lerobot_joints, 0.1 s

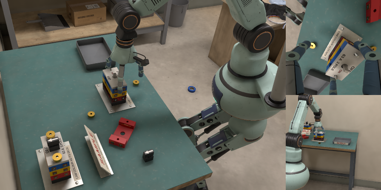R joints -17 22 94 -4 54 -2, 476 151 84, 0 0 -100, 93 37 0, 122, tips 0 -73 147, 58 32 149, -59 32 148. Torso joints 215. Camera 505 1013 796, -9 -73 -68, -100 5 9
{"j1.pos": -17.4, "j2.pos": 22.2, "j3.pos": 93.9, "j4.pos": -3.7, "j5.pos": 54.1, "j6.pos": -2.2, "grip.pos": 86, "thumb_x.pos": 0.0, "thumb_y.pos": -72.8, "thumb_z.pos": 147.2, "index_x.pos": 58.1, "index_y.pos": 32.4, "index_z.pos": 148.5, "middle_x.pos": -59.3, "middle_y.pos": 32.2, "middle_z.pos": 148.0, "t1.pos": 214.9}

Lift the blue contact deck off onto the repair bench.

{"j1.pos": -17.3, "j2.pos": 21.9, "j3.pos": 93.9, "j4.pos": -3.8, "j5.pos": 54.4, "j6.pos": -2.2, "grip.pos": 75, "thumb_x.pos": 0.0, "thumb_y.pos": -72.9, "thumb_z.pos": 147.1, "index_x.pos": 43.0, "index_y.pos": 26.1, "index_z.pos": 150.3, "middle_x.pos": -49.9, "middle_y.pos": 29.0, "middle_z.pos": 149.4, "t1.pos": 214.9}
